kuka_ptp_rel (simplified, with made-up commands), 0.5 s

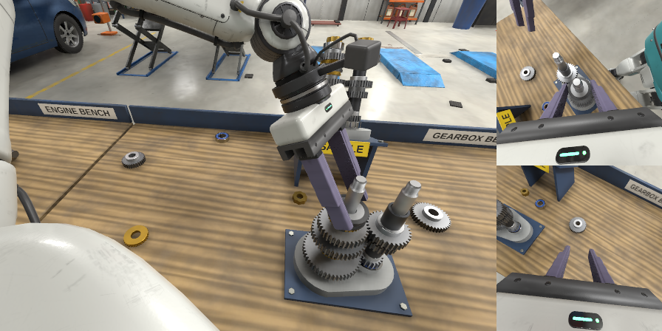R joints 95 50 -87 88 -77 65 -17, 593 -175 146, 33 45 -83, 81 -58 0, 47. L joints -37 137 42 114 -31 47 -53, 409 90 180, 3 -56 -83, -100 -4 0, 56. Torso joints 317. Base. Head 40 40. Camera 135 55 455, 58 49 -65, 65 -76 0

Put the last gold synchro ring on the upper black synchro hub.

L: PTP_REL {A1 -0.13, A2 -0.04, A3 -0.05, A4 -0.05, A5 -0.05, A6 -0.04, A7 -0.11}
L: GRIP(71.5)
